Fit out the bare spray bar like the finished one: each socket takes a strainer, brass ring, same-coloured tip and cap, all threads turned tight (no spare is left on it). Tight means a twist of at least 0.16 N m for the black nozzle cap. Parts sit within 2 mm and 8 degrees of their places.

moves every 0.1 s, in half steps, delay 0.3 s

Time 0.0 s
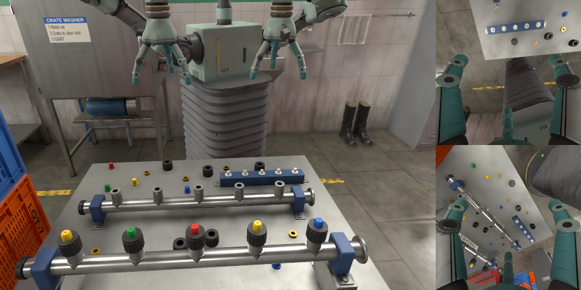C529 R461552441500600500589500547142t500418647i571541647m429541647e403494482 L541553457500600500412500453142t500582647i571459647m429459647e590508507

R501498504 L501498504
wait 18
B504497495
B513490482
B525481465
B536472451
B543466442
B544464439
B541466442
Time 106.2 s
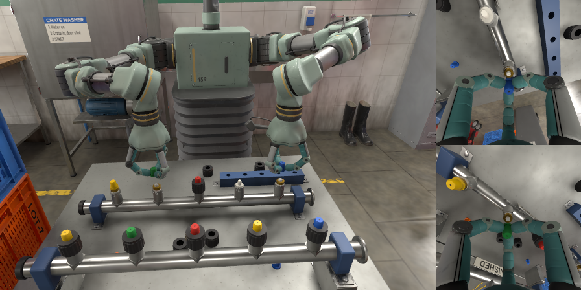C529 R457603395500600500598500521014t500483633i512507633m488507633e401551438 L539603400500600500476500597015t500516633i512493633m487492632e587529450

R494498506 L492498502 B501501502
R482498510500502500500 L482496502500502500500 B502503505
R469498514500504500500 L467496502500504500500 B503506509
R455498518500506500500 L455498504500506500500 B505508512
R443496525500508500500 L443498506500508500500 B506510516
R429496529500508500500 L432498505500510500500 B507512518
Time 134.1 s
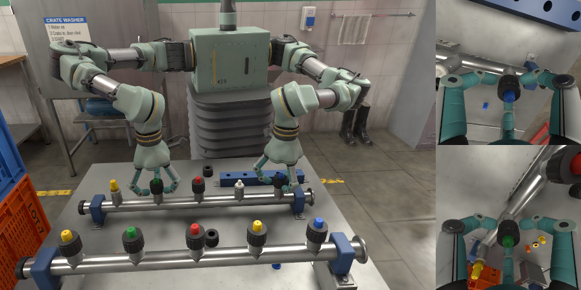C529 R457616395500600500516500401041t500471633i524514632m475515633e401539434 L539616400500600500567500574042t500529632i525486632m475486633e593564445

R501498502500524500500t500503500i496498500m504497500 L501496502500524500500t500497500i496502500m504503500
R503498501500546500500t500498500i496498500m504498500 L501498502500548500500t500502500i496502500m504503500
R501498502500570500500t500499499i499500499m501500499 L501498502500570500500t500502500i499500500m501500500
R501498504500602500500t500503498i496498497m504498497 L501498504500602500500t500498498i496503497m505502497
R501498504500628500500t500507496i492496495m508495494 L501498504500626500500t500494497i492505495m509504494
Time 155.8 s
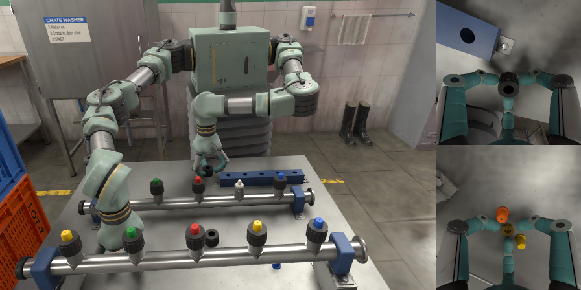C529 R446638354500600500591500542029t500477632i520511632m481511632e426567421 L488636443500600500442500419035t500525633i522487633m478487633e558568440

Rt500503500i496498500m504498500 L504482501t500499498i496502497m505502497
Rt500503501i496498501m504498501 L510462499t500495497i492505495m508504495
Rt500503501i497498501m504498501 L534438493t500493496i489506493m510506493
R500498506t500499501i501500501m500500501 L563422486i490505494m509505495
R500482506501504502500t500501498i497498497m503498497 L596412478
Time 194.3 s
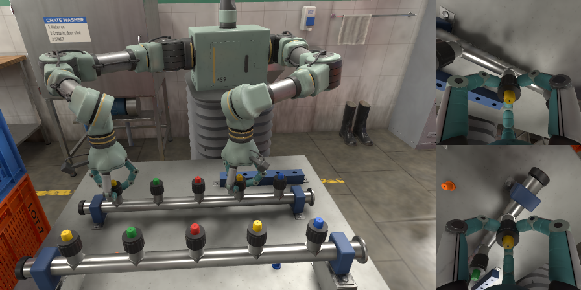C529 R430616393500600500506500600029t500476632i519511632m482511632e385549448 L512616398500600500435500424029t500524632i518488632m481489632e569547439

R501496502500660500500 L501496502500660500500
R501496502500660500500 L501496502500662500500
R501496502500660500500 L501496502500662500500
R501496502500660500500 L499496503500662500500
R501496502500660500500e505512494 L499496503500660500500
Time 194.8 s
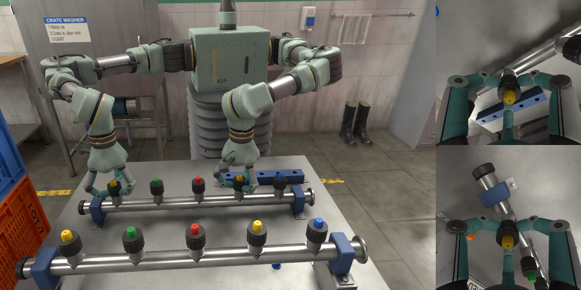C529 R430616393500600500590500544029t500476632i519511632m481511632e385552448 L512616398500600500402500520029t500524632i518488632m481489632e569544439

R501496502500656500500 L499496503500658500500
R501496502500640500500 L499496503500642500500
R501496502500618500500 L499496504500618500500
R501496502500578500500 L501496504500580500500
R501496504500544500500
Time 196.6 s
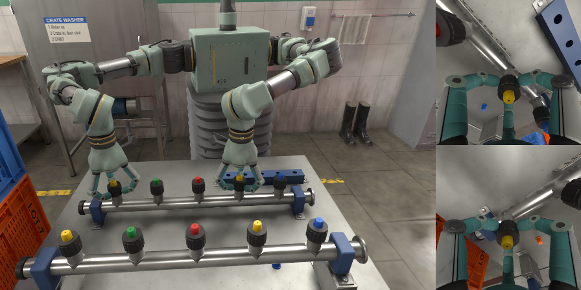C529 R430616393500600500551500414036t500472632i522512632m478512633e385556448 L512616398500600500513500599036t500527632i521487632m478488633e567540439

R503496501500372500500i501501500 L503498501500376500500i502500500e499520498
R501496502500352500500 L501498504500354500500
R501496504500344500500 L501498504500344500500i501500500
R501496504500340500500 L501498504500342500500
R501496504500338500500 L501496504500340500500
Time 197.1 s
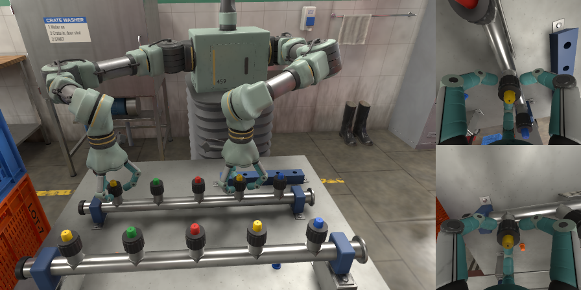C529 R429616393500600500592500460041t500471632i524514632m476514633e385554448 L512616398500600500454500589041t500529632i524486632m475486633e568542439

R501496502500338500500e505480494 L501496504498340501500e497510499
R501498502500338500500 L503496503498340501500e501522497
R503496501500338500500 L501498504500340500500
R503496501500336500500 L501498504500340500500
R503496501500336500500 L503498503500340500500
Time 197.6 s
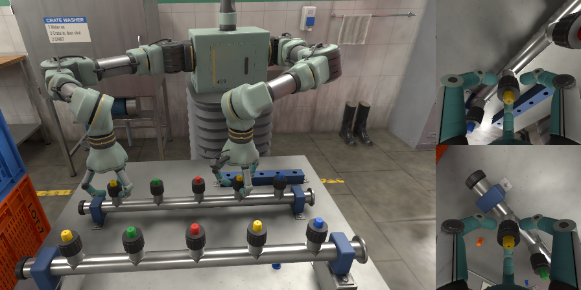C529 R429616393500600500579500561041t500471632i524514632m476514633e385551448 L512616398500600500400500504042t500529632i525486632m475486633e568544439

R501498504500336500500 L503498503500340500500
R501496504500338500500 L501498504500340500500
R501496504500338500500 L501498502500340500500e496530499
R501496502500338500500 L501498502500340500500
R501498504500338500500 L501498502500340500500
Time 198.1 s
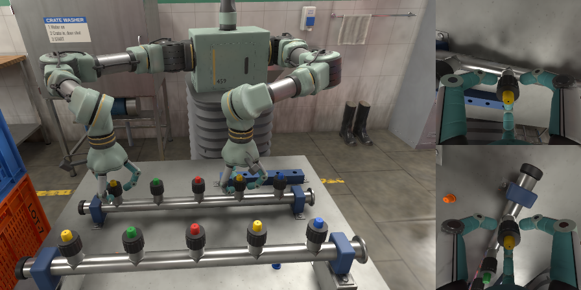C529 R429616393500600500482500598041t500471632i524514632m476514633e386548447 L512616398500600500449500414042t500529632i525486632m475486633e569548439

R501496502500338500500 L503496501500340500500
R501496502500336500500 L501496504500340500500
R501496502500336500500 L503496503500340500500
R501496504500336500500e506482494 L501498504500340500500e491534499
R501496502500338500500 L501498504500340500500
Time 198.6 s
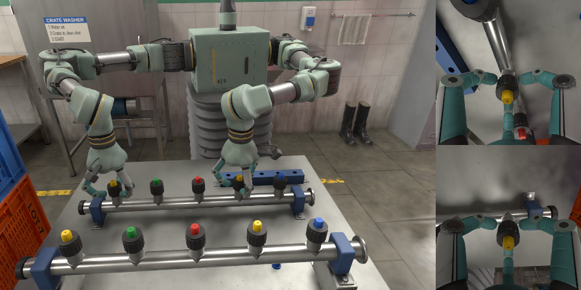C529 R429616393500600500405500531041t500471632i524514632m476514633e386545447 L512616398500600500550500414042t500529632i525486632m475486633e569553439

R501496502500340500500 L501498504500340500500
R501496502500358500500 L501498504500340500500
R501496504500380500500 L501496502500344500500
R501496504500420500500 L501498504500360500500
L501496504500382500500e489532504
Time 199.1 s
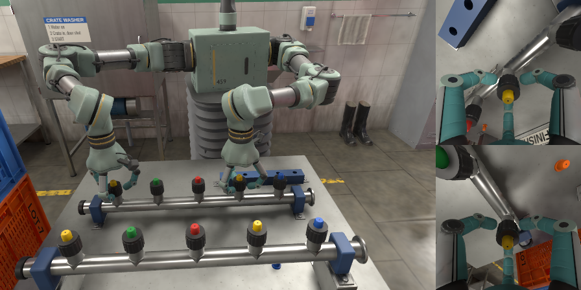C529 R429616393500600500433500426041t500471632i524514632m476514633e386542447 L512616398500600500599500513042t500529632i525486632m475486633e569560439

R503498501500482500500 L503498503500420500500
hold
hold
hold
R501496504
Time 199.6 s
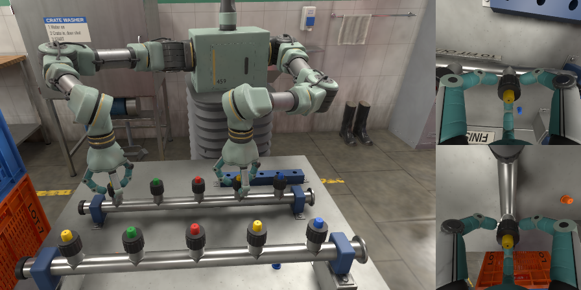C529 R429616393500600500455500411041t500471632i524514632m476514633e386541447 L512616398500600500573500569042t500529632i525486632m475486633e568565440

hold
Rt500505500i497498500m504498500 Lt500495500i496502500m504502500
Rt500506500i496498500m505497500 Lt500494500
R501496502500502500500i496498500 L501498504500502500500i496502500m505502500
R501496502500510500500t500504500i496498500m505497500 L501498504500512500500t500500501i496503500m505503500
R501496502500524500500t500498500i496498500m505497500 L501498502500524500500t500502500i496503500
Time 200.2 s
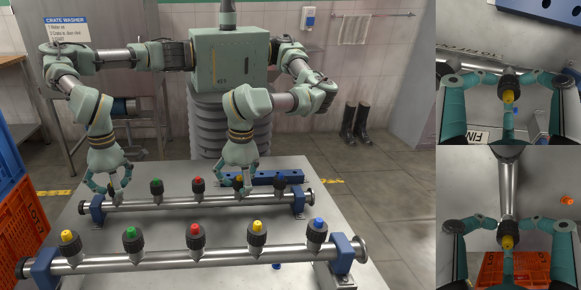C529 R429616393500600500455500411035t500474632i522513632m478513633e386541447 L512616398500600500571500570036t500526632i522487633m478487633e568565440

R501498502500548500500t500499499i499499499m502499498 L501498502500548500500t500500499i498501499m502502498
R501498502500572500500t500503498i495497497m505497496 L501498504500572500500t500496497i495503496m506503495
R501498504500602500500t500507496i491496494m509494493 L501498504500602500500t500493497i491505494m509505494
R501496504500626500500t500508496i489495494m510493494 L503496503500628500500t500495498i494505496m507503496
R501496504500644500500 L503496503500644500500
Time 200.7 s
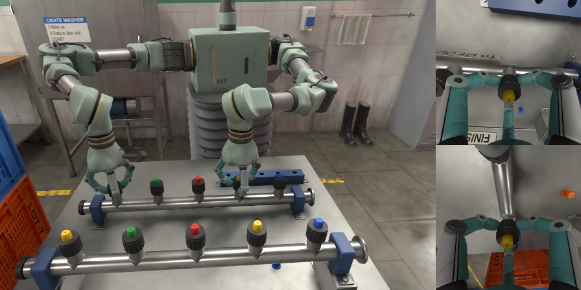C529 R429616393500600500438500421031t500475632i520511632m481511633e386542447 L511616398500600501584500554031t500526632i519488632m480489632e568563440

R501496504500654500500i491496495m509494494 L503496503500654500500i495505497
R503496503501658502500 L503496503500656500500
R503496503501658502500m509494494e505508494 L503496503501658502500t500495498i494506496
R503496503501658502500 L503496503501658502500t500495497i493506495m508504496
R503496503498658501500 L503496503501658502500t500495498i494506496m507503497
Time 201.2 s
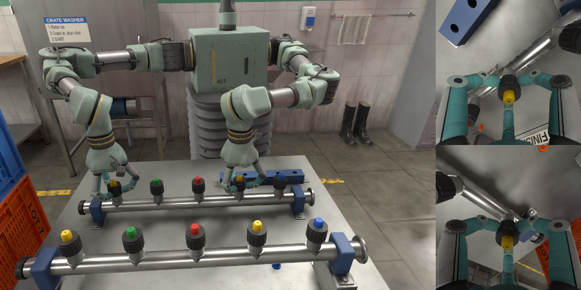C529 R429617393500600500401500512029t500476632i519510631m482511632e386545447 L511616398501600501590500456030t500525632i519488632m481489632e569557439

R503496503498658501500 L503496501498658501500t500495497i493506495m508504496
R503496503498658501500 L503496501498658501500t500494497i492507495m509505495e495480497
R503496501500658500500 L503496501500658500500i491507494
R503496501500658500500 L503496501500658500500
R503496501500658500500 L503496501500658500500
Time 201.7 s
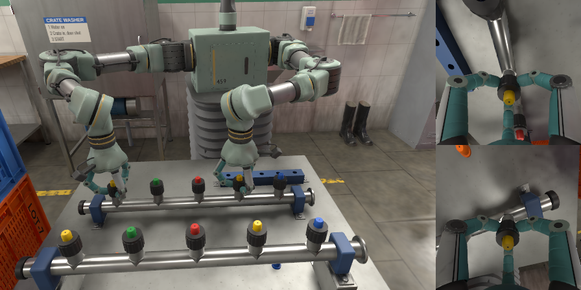C529 R429617393500600500452500588029t500476632i519511631m482511632e385547448 L512617399500600500517500401030t500524632i519488632m481489632e570551439

R503496501500658500500 L503496501500658500500
R501496502500658500500m508491494 L503496501500658500500
R501496502500658500500e503512495 L501496502500658500500
R501496502500658500500 L500496500500660500500
R501496502500656500500 L500496500500660500500
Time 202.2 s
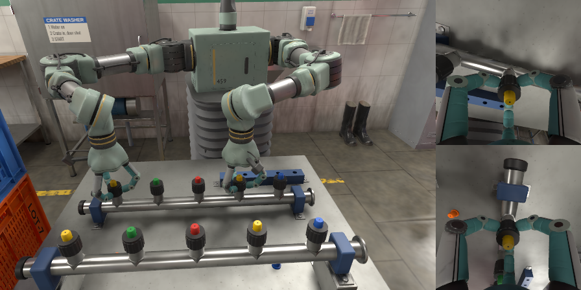C529 R430617393500600500552500586029t500476632i520510632m482511632e385550448 L512617398500600500423500436029t500524632i518488632m481490632e569547439

R500496500500640500500i488500495m505486494 L501496502500660500500i492508495e492490501
R501498502500618500500 L501496502500656500500i494509495m512501495
R501498502500580500500 L501496502500640500500
Ri488502495m504483493 L499496503500618500500
L499496503500578500500
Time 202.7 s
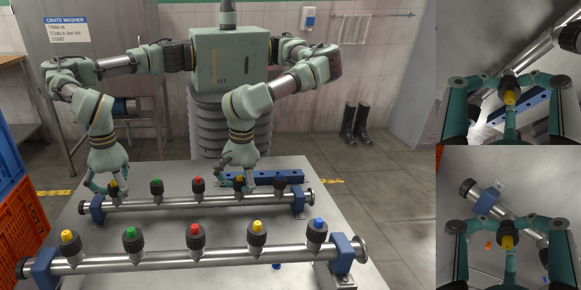C529 R430616393500600500600500506029t500476632i520507631m484516632e385553448 L512617398500600499407500536029t500524632i517488632m480492632e568543439

L499496503500544500500
Li494510494m512500494
hold
Li495512494m513498494
hold
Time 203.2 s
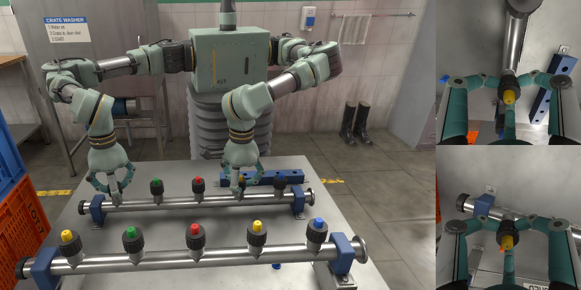C529 R430616393500600500599500488029t500476632i520508631m482512632e385553448 L512617398500600500437500578030t500524632i517486632m479493632e568542439

Rt500505498i492499496m507493495 Lt500495498i494507496m508502496
Rt500502499i497501499m502496498 Lt500498499i499503499m504500499
Rt500499500i501500500m499500500 Lt500501500i501500500m499500500
Rt500497500i502501500m498501500 Lt500502500i502499500m499499500
Rt500496500i502502500m497501500 Lt500504500i503498500m498498500
Rt500495500i503502500m496501500 Lt500505500i504498500m497497500
R503494501t500498500i503502500 L503496503t500503500i505499500m496495499
R503480501t500499500m497501500 L503484503i505501500m498495499
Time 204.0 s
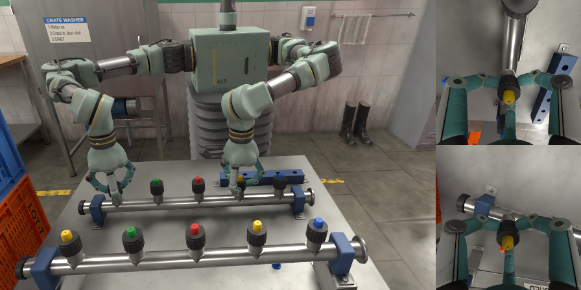C529 R430617393500600500599500487033t500474632i522509631m480514633e385554448 L512616398500600500438500579033t500526632i518485632m477492633e568542439

R503460501i501503501m497501500 L503466503m499496500
R503434503t500500501m498500500 L503442503i502501501
R502412506i500503501 L501420504500496500500m501499501
R500390515e501450502 L504398507500474500500
R500378525 L508384512501448502500t500500501m501500500
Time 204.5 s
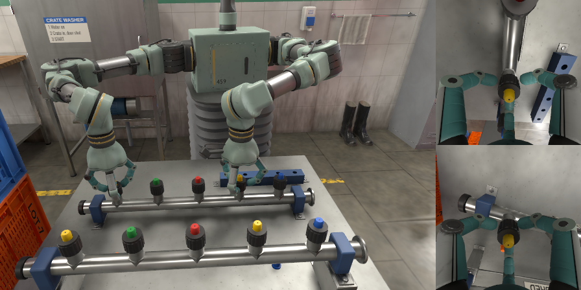C529 R430614393500600500599500487041t500471632i525512632m476515633e385552448 L512614398500600500438500579042t500530632i524485632m474486632e568539439

R499382542 L521378525501414502500
R499396557 L533384538500388500500
R499424563 L547408554500372500500e557450522
R499450561 L554438565500368500500e571474519
R499472542 L553470561500378500500e570494515
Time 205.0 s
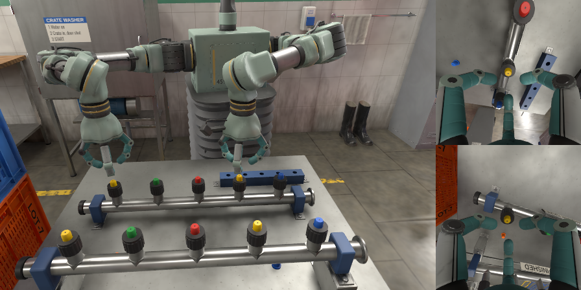C529 R429592398500600499599500487041t500471633i525514633m475515633e383543451 L514592400500600499414500551043t500530633i525485633m475486633e571526443

L545492551500396500500
R501494510 L530502535502430499500
hold
hold
L502498506500494500500
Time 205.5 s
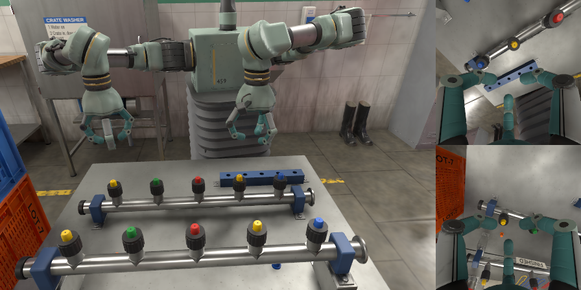C529 R429585405500600500599500487041t500471633i525514633m475515633e381541455 L522585410500600499402500482043t500530633i525485633m475486633e584523446

hold
hold
hold
hold
hold
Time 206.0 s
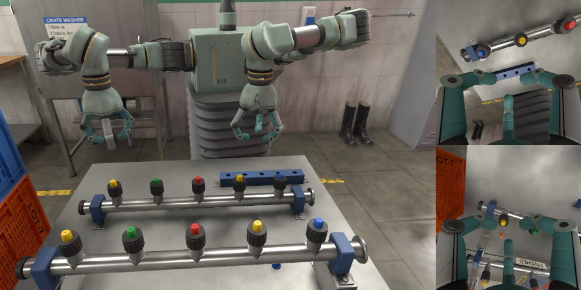C529 R429586405500600500599500487041t500471633i525514633m475515633e380541455 L523586412500600500404500471043t500530633i525485633m475486633e585523446

hold
hold
hold
hold
hold
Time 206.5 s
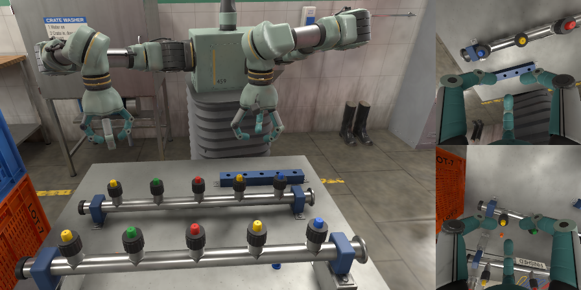C529 R429586405500600500599500487041t500471633i525514633m475515633e380541455 L523586411500600500404500471043t500530633i525485633m475486633e585523446

hold
hold
hold
hold
hold
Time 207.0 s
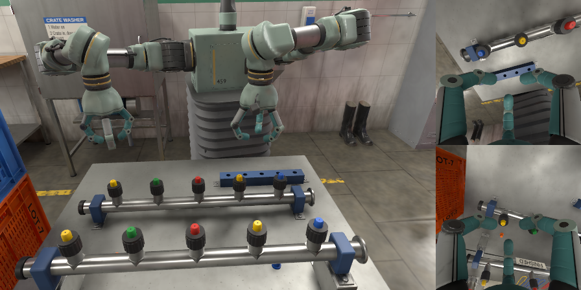C529 R429586405500600500599500487041t500471633i525514633m475515633e380541455 L523586411500600500404500471043t500530633i525485633m475486633e585523446

done
